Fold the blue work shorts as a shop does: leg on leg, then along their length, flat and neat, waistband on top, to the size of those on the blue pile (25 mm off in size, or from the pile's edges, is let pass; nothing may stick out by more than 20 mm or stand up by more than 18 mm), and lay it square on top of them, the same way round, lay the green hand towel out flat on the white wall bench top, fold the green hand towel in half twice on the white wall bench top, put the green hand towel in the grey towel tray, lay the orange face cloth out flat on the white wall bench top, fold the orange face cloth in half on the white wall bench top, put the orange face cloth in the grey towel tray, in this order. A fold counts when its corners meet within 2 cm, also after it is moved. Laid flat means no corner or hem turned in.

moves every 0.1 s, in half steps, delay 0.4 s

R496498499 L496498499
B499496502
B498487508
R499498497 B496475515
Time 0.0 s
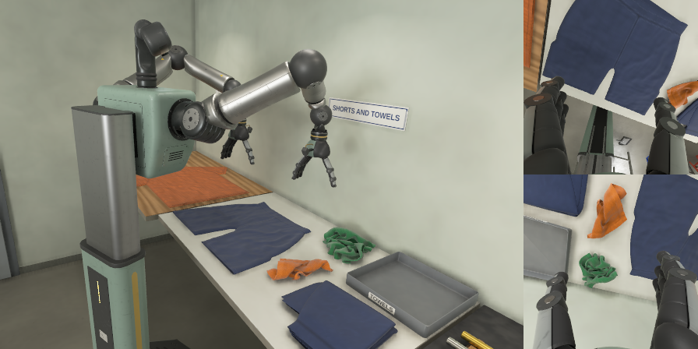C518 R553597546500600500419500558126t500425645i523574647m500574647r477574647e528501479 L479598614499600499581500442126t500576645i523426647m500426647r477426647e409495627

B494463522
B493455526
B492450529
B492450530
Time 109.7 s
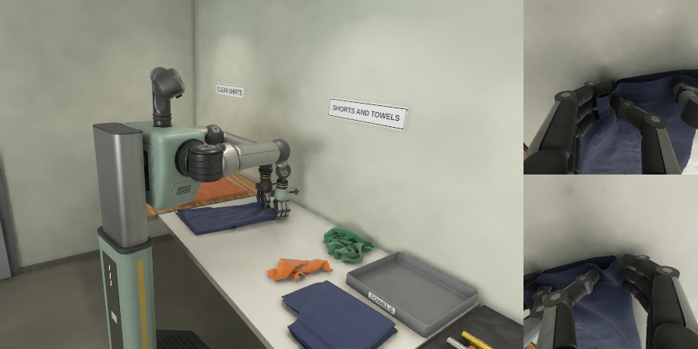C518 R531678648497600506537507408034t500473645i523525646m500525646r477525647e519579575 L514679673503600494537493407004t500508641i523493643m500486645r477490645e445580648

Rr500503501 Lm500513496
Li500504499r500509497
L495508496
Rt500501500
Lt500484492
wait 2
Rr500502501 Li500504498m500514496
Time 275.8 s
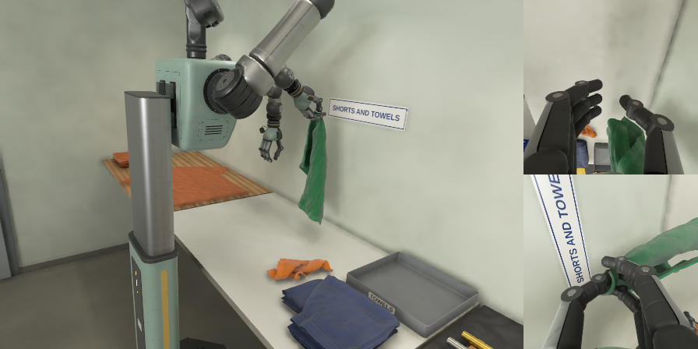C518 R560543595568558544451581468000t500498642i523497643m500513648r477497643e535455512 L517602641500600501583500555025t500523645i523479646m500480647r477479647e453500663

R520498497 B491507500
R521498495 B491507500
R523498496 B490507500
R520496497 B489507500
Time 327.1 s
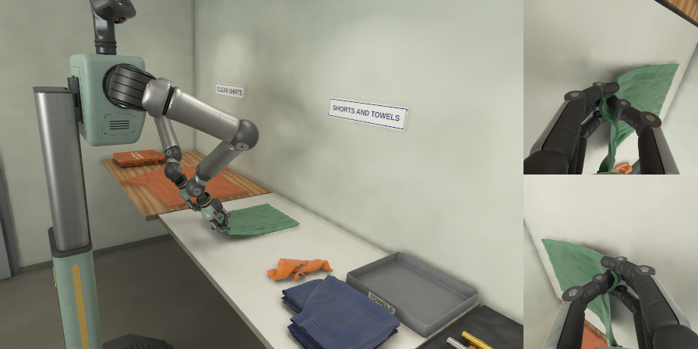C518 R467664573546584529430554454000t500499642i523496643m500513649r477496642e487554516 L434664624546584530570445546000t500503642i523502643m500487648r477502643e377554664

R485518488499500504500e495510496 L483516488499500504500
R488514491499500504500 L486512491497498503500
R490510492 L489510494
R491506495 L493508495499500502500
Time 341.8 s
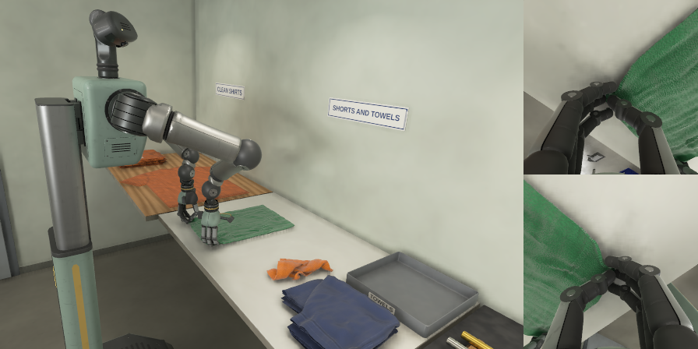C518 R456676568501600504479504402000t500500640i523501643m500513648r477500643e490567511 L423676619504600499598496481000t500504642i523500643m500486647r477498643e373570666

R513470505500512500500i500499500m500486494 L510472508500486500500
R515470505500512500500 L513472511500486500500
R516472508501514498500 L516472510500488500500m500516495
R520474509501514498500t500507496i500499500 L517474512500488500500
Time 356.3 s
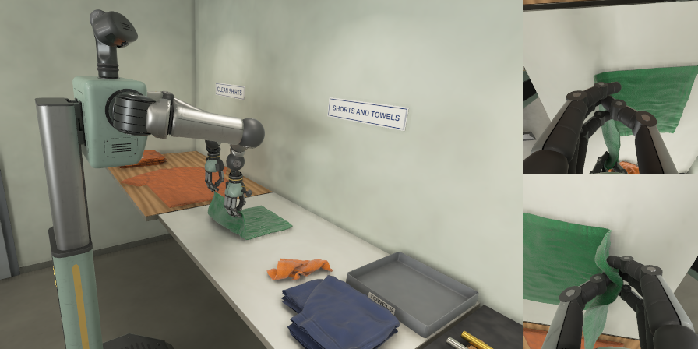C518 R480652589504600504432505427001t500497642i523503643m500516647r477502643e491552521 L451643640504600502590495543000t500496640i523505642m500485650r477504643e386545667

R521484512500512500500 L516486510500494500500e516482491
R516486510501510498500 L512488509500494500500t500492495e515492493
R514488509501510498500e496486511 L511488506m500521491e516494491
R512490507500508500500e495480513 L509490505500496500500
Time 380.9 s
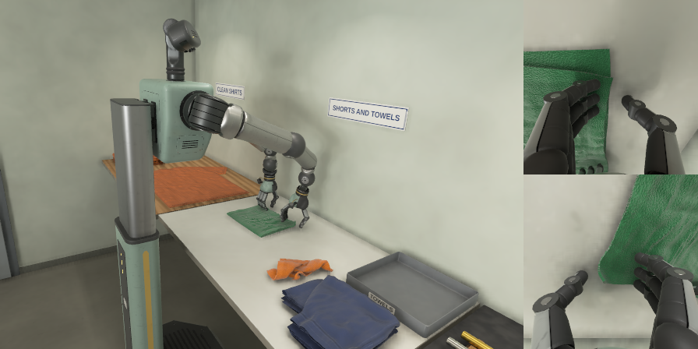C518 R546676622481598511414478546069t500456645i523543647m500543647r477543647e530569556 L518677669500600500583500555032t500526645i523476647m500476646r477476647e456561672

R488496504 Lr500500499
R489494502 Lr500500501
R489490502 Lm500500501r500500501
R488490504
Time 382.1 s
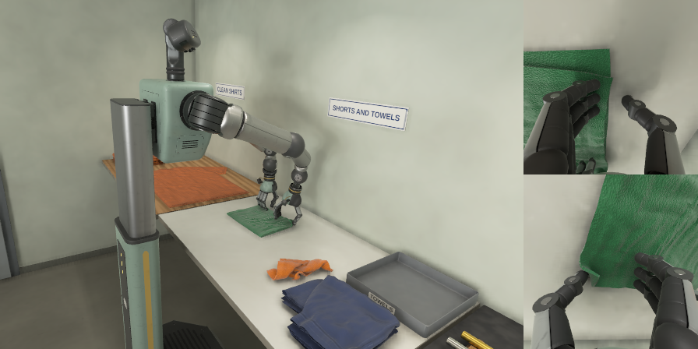C518 R538675627481598511414478546069t500456645i523543647m500543647r477543647e530569557 L518677669500600500583500555032t500526645i523476647m500476647r477476647e457561672

hold
R499498497 Lr500499500
Li500500501m500499500
hold
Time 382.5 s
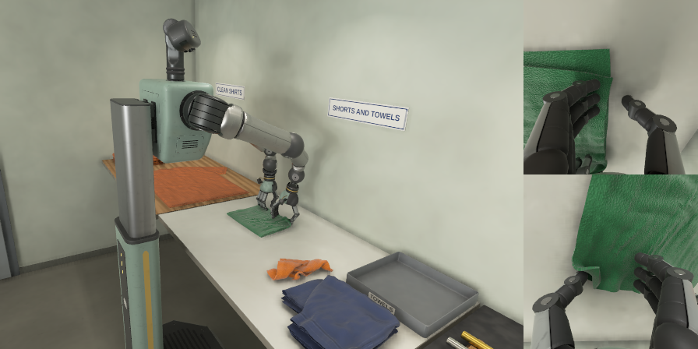C518 R535675628481598511414478546069t500456645i523543647m500543647r477543647e529569558 L518677669500600500583500555032t500526645i523476647m500476647r477476646e457561672

R499500497
R499502497 Lr500499501
R497502497
R499502497
R499502497 Lm500499500
R496502499t500499500
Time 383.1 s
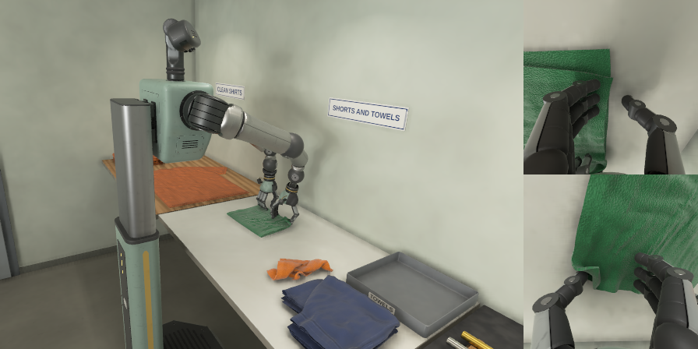C518 R535675628481598511414478546069t500456645i523543647m500543647r477543647e529570558 L518677669500600500583500555032t500526645i523476647m500476646r477476646e457561672

R496502499
R498504499
hold
R497502497500500500500
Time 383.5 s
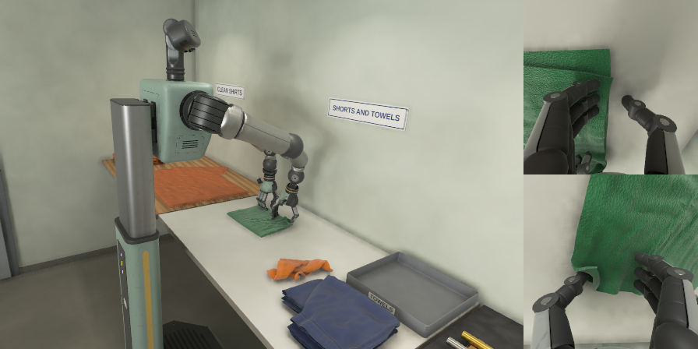C518 R535676628481598511414478546069t500456645i523543647m500543647r477543647e529570558 L518677669500600500583500555032t500526645i523476647m500476646r477476647e457561672

hold
hold
hold
L495498502m500499501r500500501
Rt500498501 L491498507
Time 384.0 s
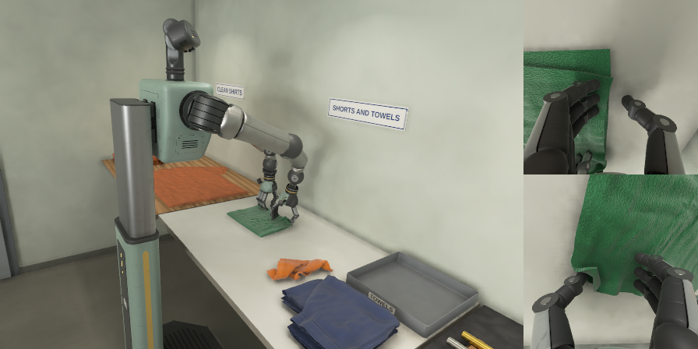C518 R535676628482598511414479546069t500456645i523543647m500543647r477543647e528570559 L518677669500600500583500555032t500526645i523476647m500476646r477476647e457561672

L490500509
L492500510
Rt500498500 L492500510r500500499
L492500510
hold
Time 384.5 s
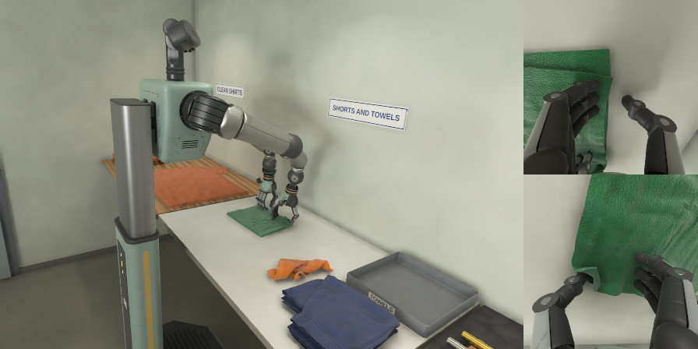C518 R535676628482598510414479546069t500456645i523543647m500543647r477543647e529570559 L517677670500600500583500555033t500526645i523476647m500476647r477476647e456561672

Rt500497500
hold
Lm500500499
L496498501
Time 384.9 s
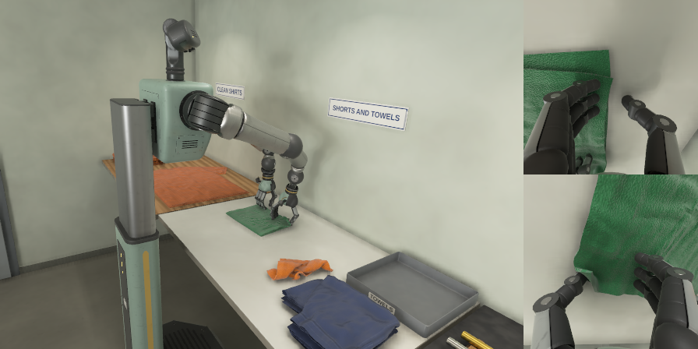C518 R535676628482598510414479546069t500456645i523543647m500543647r477543647e529570559 L516677672500600500583500555033t500526645i523476647m500476647r477476646e455561674

L494498504
L494500506i500499500
L493500508
L490500509m500500501
L490498509r500499501
L493498508
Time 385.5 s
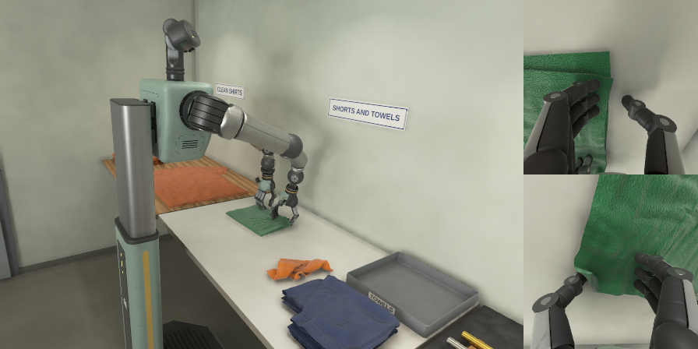C518 R535676628482598510414479546069t500456645i523543647m500543647r477543647e529570559 L515677672500600500583500555032t500526645i523476647m500476646r477476646e454561674

Rt500497500 L494500504
hold
L498500499
Li500501500
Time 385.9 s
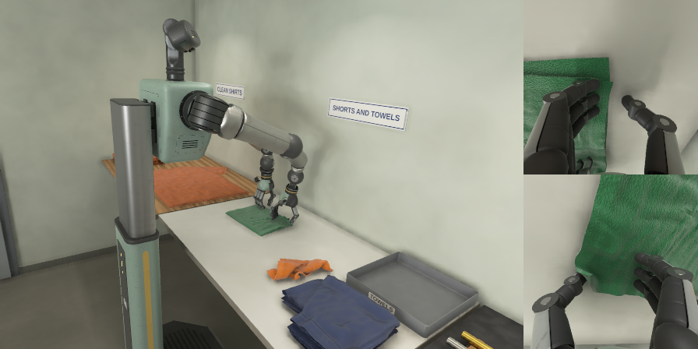C518 R535676628482598510414479546069t500456645i523543647m500543647r477543647e529570559 L514677674500600500583500555032t500526645i523476647m500476647r477476646e453560675

hold
hold
L498502499r500500499
hold
Rt500497501 Lr500501500
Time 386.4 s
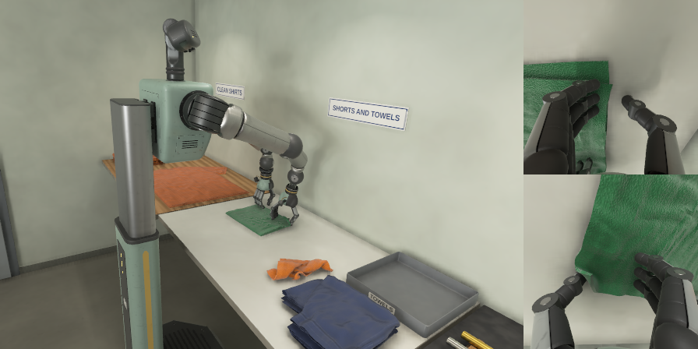C518 R535676628482598511414479546070t500455645i523543647m500543647r477543647e529570559 L514677675500600500583500555032t500526645i523476647m500476647r477476647e453560676

L497502503
L494502506m500500499
R499502497 L491502507
Rt500497500 L491502507
L492502510
L492502510m500499501r500499500
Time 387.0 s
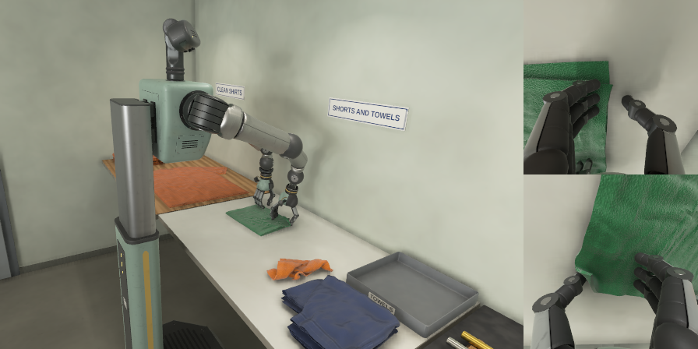C518 R535676628482598511414479546070t500455645i523543647m500543647r477543647e529570559 L513677676500600500583500555032t500526645i523476647m500476647r477476647e453561676

L490502509
L490502509i500499500
hold
Rt500496500
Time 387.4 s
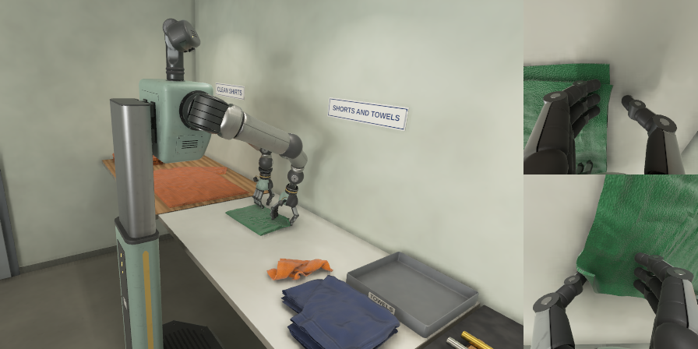C518 R535676628482598510414479546069t500456645i523543647m500543647r477543647e528570559 L513677677500600499583500555032t500526645i523477647m500477646r477477647e452560677

Lm500499501r500498500
hold
L495502502
L492502505r500498501
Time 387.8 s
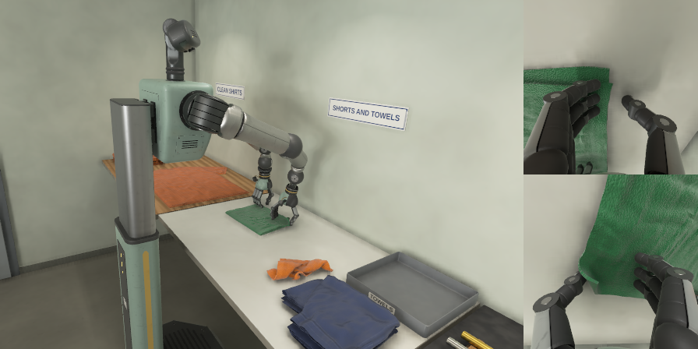C518 R535676628482598511414479546069t500456645i523543647m500543647r477543647e528570559 L512677678501600499583500555032t500526645i523476646m500476646r477477646e451560677

L491502507
L490502509i500499501
L488502509r500499501
L488504509
L491504507
L489502507
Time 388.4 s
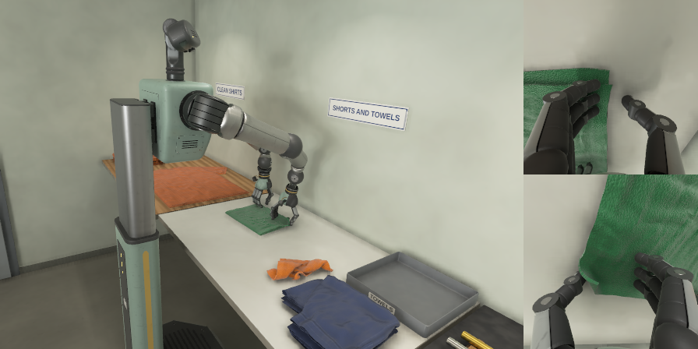C518 R535676628482598511414479546070t500455645i523543647m500543647r477543647e528570559 L511677679501600499583500555032t500526645i523476646m500476647r477476646e451560678

Rt500498500 L490502505
hold
L496502501
Rt500499500
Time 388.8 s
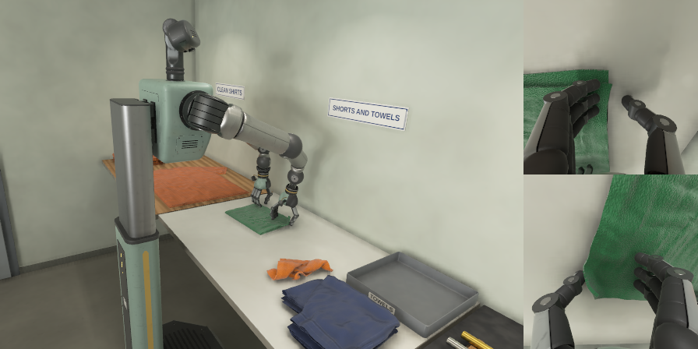C518 R535676628482598511414479546071t500454645i523543647m500543647r477543647e528570559 L510677681500600500583500555032t500526645i523476647m500476647r477476647e450560679

Lm500499500
Li500500499
hold
R499498497500500500500
R499494497
R499490497501500503500 Lr500500501
R497490501t500501500 Lr500500501
R494492504499500502500 Li500500501r500499500
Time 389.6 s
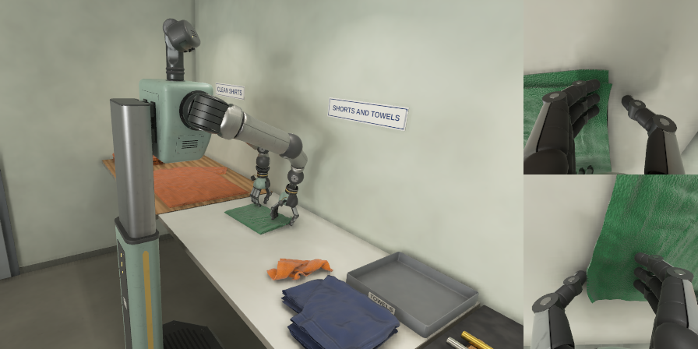C518 R535676628482598510414479546070t500455645i523543647m500543647r477543647e528570559 L509677682500600500583500555032t500526645i523476646m500476647r477476647e449560680

R490494509 Lr500500499
R491496514
R490498516
R488498515 Li500501500
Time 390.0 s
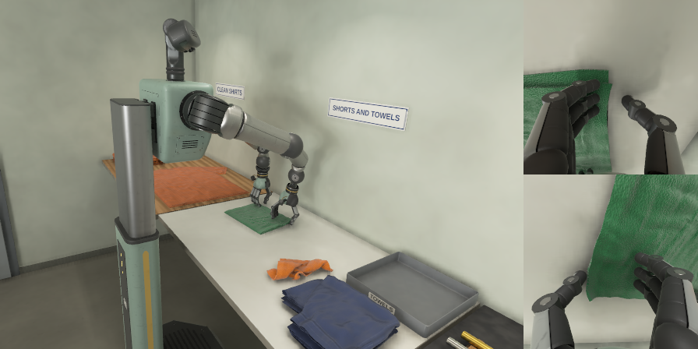C518 R535675629481598511414478546071t500454645i523543647m500543647r477543647e529570558 L509677681500600500583500555032t500526645i523476646m500476647r477476647e449560680

R488498515 Lr500500501
R490498516
R488498515
R489498513
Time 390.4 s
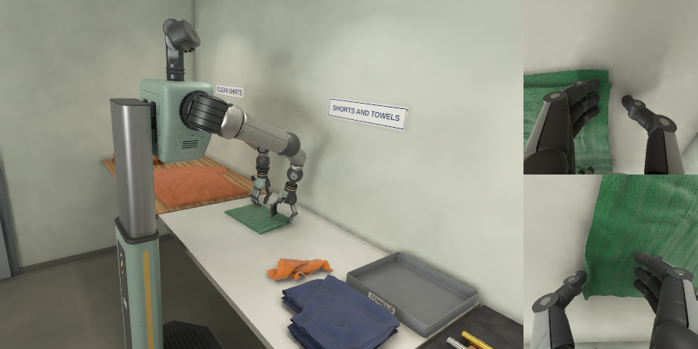C518 R533675632480597510414478546070t500455645i523543647m500543647r477543647e527570562 L509677682500600500583500555032t500526645i523476647m500476647r477476646e449560680

R490498511
R490498509
hold
hold
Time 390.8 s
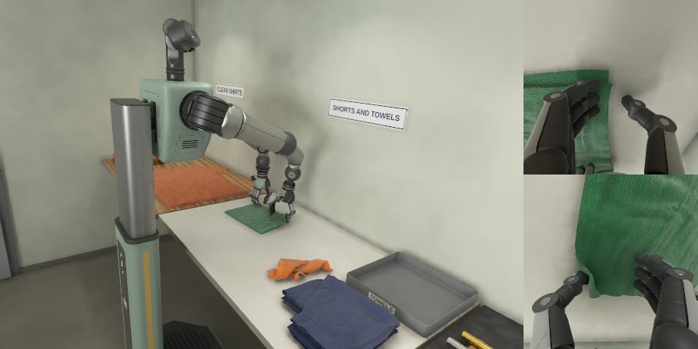C518 R532675636480598510414478546070t500455645i523543647m500543647r477543647e524570566 L509677682500600500583500555032t500526645i523476647m500476646r477476647e449560680

hold
hold
hold
R499500497
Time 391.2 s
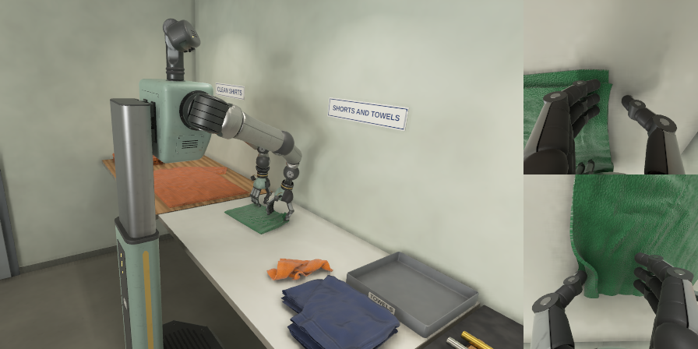C518 R530675638480598510414478546070t500455645i523543647m500543647r477543647e522570569 L509677682500600500583500555032t500526645i523476647m500476646r477476647e449560680

R499502497
R497504497 Lr500499500
R497504497
R499504497t500501500
R499504497
R497504497
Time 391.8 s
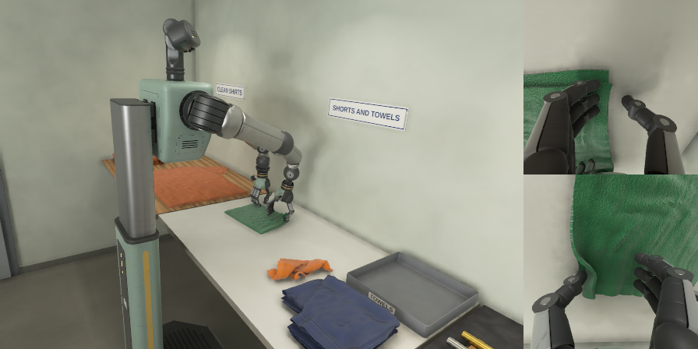C518 R530675638480597510414478546070t500455645i523543647m500543647r477543647e521570569 L509677682500600500583500555032t500526645i523476647m500476646r477476647e449560680

hold
Lm500500501
hold
hold
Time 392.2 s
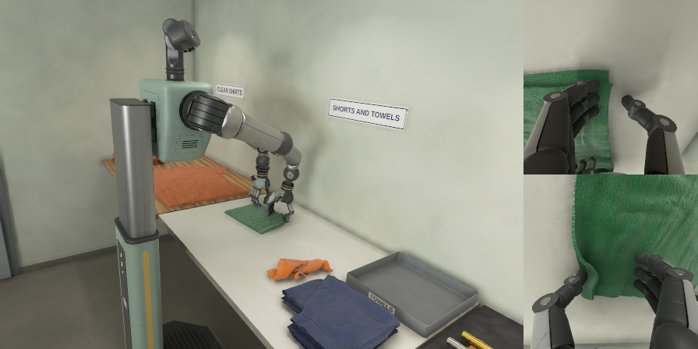C518 R531676638481598510414478546069t500456645i523543647m500543647r477543647e520570570 L509677682500600500583500555032t500526645i523476647m500476646r477476646e449560680

hold
L495504502m500499500
L492502505
L491502507
Rt500499500 L491504507i500499500
L492502505
L492502505
Rt500499501 L491502507r500499501
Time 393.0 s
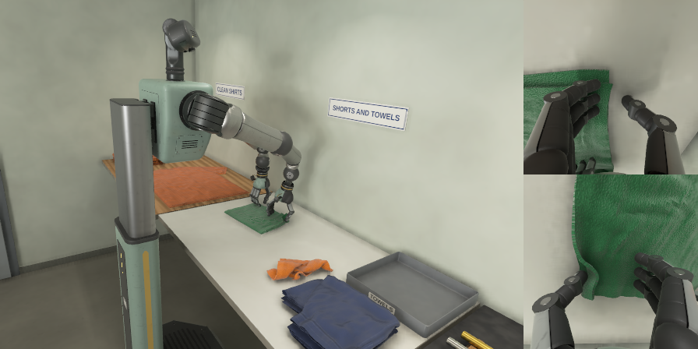C518 R531676638481598510414479546069t500456645i523543647m500543647r477543647e520570570 L508677682500600500583500555032t500526645i523477647m500477647r477476646e448560680

L492502505
hold
hold
hold
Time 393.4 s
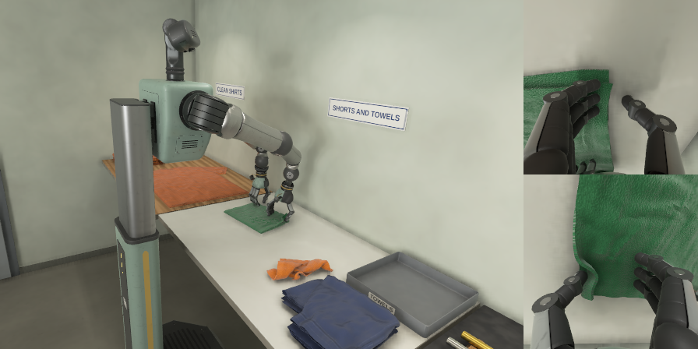C518 R531676638481598510414479546069t500456645i523543647m500543647r477543647e520570570 L507677684500600500583500555032t500526645i523476647m500476647r477476646e447560681

L496504501
L492502504m500498500
Rt500499500 L492502505
L491504507
L491502507
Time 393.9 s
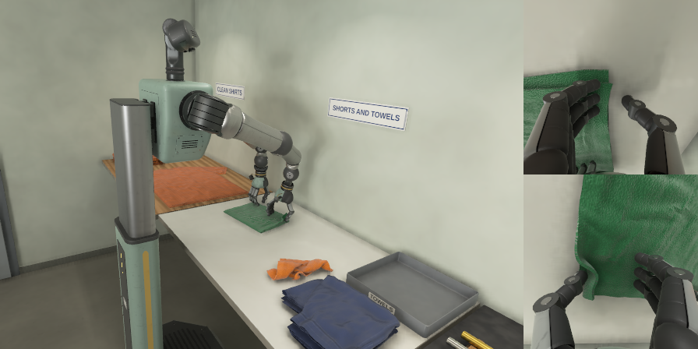C518 R531676638481598510414479546069t500456645i523543647m500543647r477543647e520570570 L507677685500600500583500555032t500526645i523476647m500476647r477476647e447560681

Rt500498500 L491502507
L489504507m500499501
L489502507r500498500
Rt500497500 L492502505
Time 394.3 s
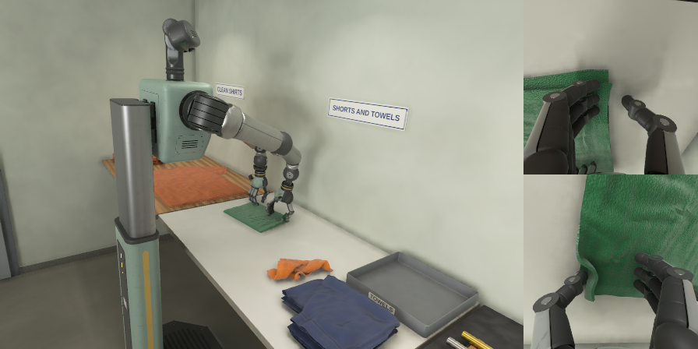C518 R530676638481598510414479546069t500456645i523543647m500543647r477543647e520570570 L506677686501600499583500555032t500526645i523476647m500476646r477476647e446559682

Rt500496500
L496502501
Rt500495500
hold
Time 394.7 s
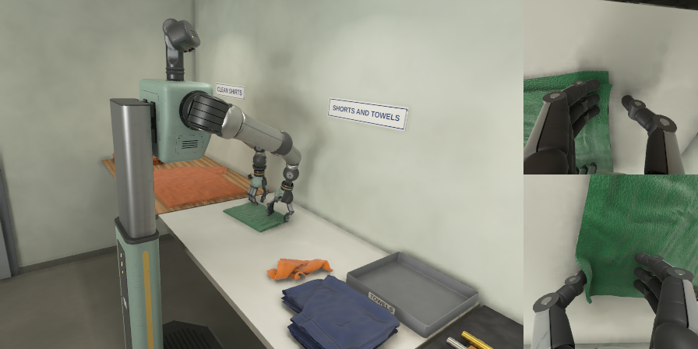C518 R530676638481598510414478546068t500457645i523543647m500543647r477543647e520570570 L505677687501600499583500555032t500526645i523476647m500476647r477476647e445559683

L495502502
Rt500495501 L492504504
Rt500494501 L492504505
L489502507
L488502509r500499501
Rt500494500 L491504507m500499500
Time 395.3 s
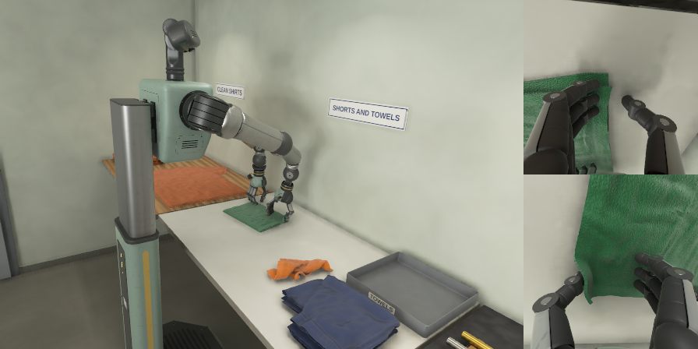C518 R530676638481598510414478546068t500457645i523543647m500543647r477543647e520570570 L504677688501600499583500555033t500526645i523476647m500476647r477476646e445559683

L491504507
Rt500494500 L491502507
L492502505m500500501
Rt500493500
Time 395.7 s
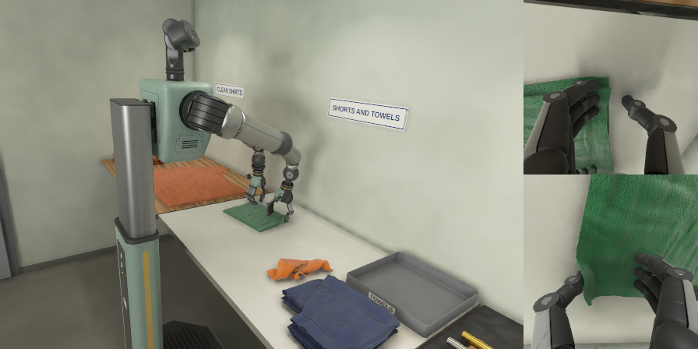C518 R530676639481598510414478546069t500456645i523543647m500543647r477543647e520570570 L503677689501600499583500555032t500526645i523476647m500476647r477476647e444559684

hold
hold
R500498494 Lm500499500
R502498490
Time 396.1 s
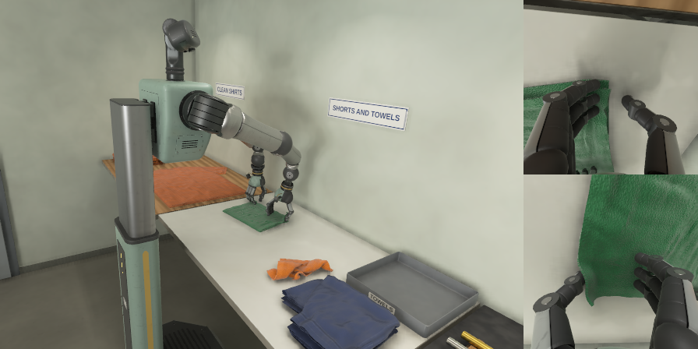C518 R530676639481598510414478546069t500456645i523543647m500543647r477543647e520570570 L503677690501600499583500555032t500526645i523476647m500476647r477476647e443559684

R506496489500502500500
R506492489499504497500t500497500 L496502501502502501500
R507492492498506495500t500503500
R510494491496506492500t500505500
R512494491495508490500
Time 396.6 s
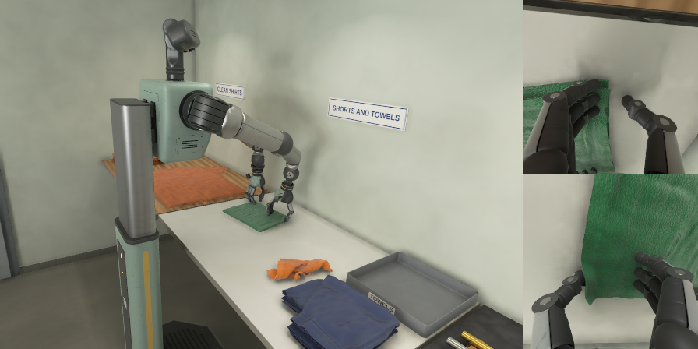C518 R531676638481598510414478546073t500452645i523543647m500543647r477543647e521570569 L502677690500600499583500555032t500526645i523476647m500476646r477476647e443559684

R513494492493510489500 Lm500498501
R513496492493512491500
R513496492493514491500
R513496494493514491500
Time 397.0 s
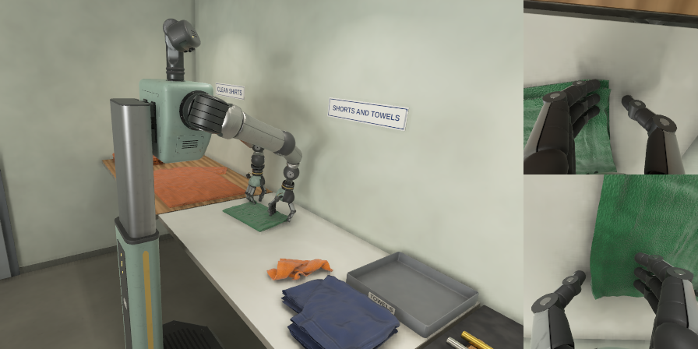C518 R533675636486599508415483550072t500453645i523543647m500543647r477543647e523570568 L502677690500600500584500555032t500526645i523476647m500476646r477476647e443559684

R513494494493514489500
R513496494495512490500
R512496491495512492500
R512498490492512493500
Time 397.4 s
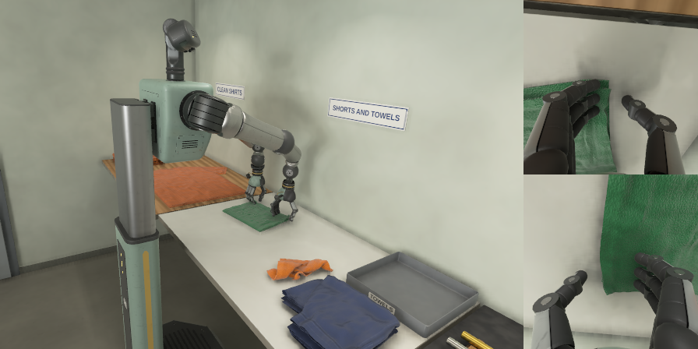C518 R537674635493600504420492559070t500455645i523543647m500543647r477543647e522569569 L502677690500600500584500555032t500526645i523476647m500476647r477476647e443559684

R513498488492512493500
R512498485494512494500
R512498483494512494500
R513500481496508494500
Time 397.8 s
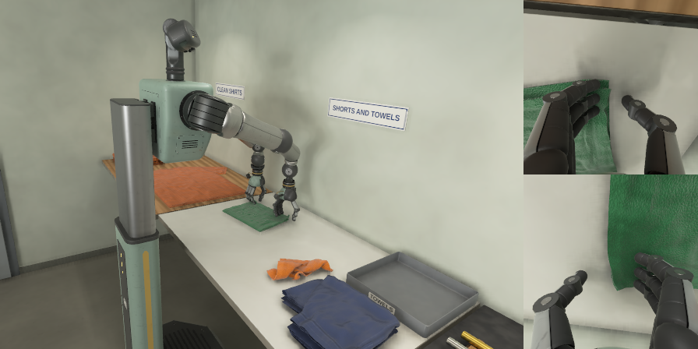C518 R540674634500600499426501567070t500455645i523543647m500543647r477543647e520568571 L502677690500600500584500555032t500526645i523476647m500476647r477476647e443559684

R512502479496506494500 Lr500498500
R509504480
R509504482
R507502486
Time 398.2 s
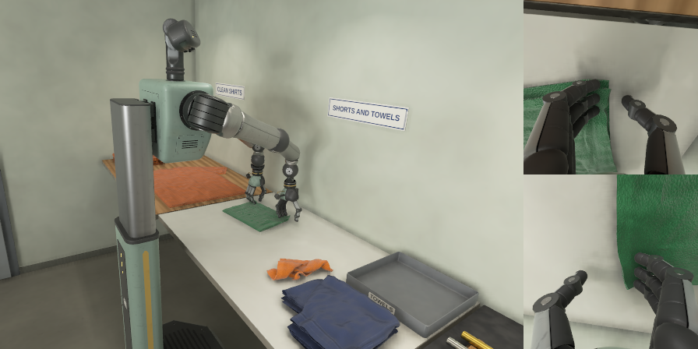C518 R544674631505600494433508573070t500455645i523543647m500543647r477543647e518569574 L502677690500600500584500555032t500526645i523476647m500476647r477476647e443559684

R503502491 Lm500498500
R500500494
hold
hold
